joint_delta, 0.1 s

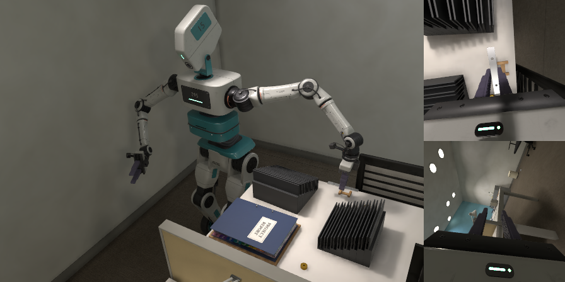R joints 33 56 -84 95 74 38 67, 523 -156 849, 80 60 0, 4 -5 -100, 40. L joints 63 122 -120 66 -46 58 -156, -50 723 822, -2 -12 -99, -99 -17 4, 19. Torso joints 369. Base. Camera 1268 1259 1891, -60 -63 -50, -68 73 -11

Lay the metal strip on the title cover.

L474475567494517546542481 B500500500
